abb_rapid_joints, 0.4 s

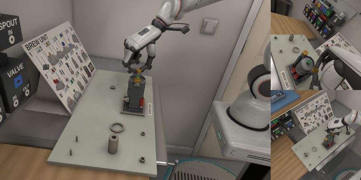R joints 13 -1 119 28 51 -88, 560 3 1006, 0 0 -100, 81 59 0, 7, tips 23 45 154, 27 84 156, 9 63 98, -14 58 88, -31 58 80. Torso joints 478. Base. Camera 497 716 1342, 7 -86 -51, -98 -15 12
MoveAbsJ [12.8,-1.3,119.0,27.6,50.7,-87.7], vmax, fine, tool0;
g_MoveTo 7.2;
Set_thumb [22.8,45.3,154.3];
Set_index [26.7,84.3,156.5];
Set_middle [9.2,63.2,98.2];
Set_ring [-14.1,58.4,88.4];
Set_little [-30.9,58.0,79.6];
Set_torso [478.0];
Set_base [0.0,0.0,0.0];

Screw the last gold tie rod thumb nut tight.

MoveAbsJ [12.7,-1.4,119.1,27.6,50.5,-87.5], vmax, fine, tool0;
g_MoveTo 13.9;
Set_thumb [22.4,40.9,153.6];
Set_index [28.3,88.8,155.8];
Set_middle [9.2,63.2,97.5];
Set_ring [-14.2,58.2,87.8];
Set_little [-30.0,58.1,78.8];
Set_base [0.0,-0.1,0.0];
